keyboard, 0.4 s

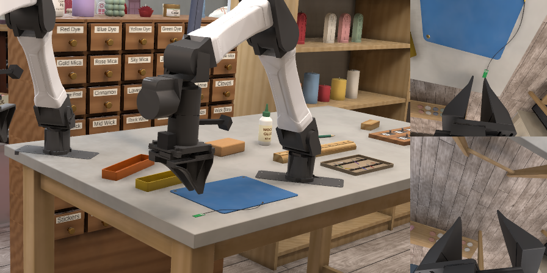R -414 317 1313, 1 100 4, 97 0 -25, 75. L 3 381 1247, -2 100 -2, 70 0 -71, 22. Camera 432, 1 22 98, 100 -5 0

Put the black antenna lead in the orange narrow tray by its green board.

L> d3 s6 e2
